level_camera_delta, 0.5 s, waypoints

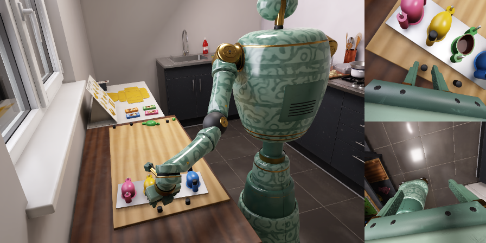R 568 591 1631, 0 100 0, 96 0 27, 110. L -124 636 734, -26 87 43, 86 0 52, 32. Base. Camera 695, -3 40 91, 100 6 0

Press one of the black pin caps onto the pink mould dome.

R500500500 L500525500499500500500 B500500500
